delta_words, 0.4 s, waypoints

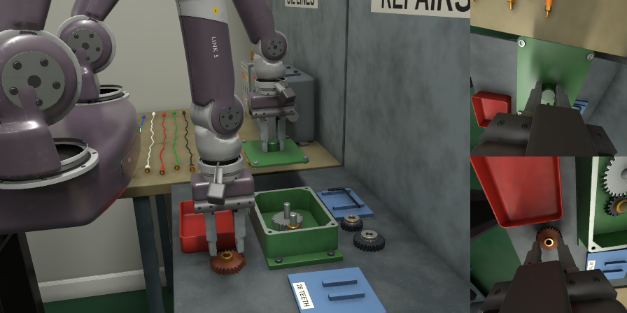R -37 386 640, -1 100 0, 99 1 15, 34. L 66 329 963, 0 100 0, 99 0 14, 27. Base. Camera 428, -2 34 94, 100 6 0

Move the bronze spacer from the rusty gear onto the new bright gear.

R down 15 near 1 L up 1 tipaway 0 close 10 B500500500
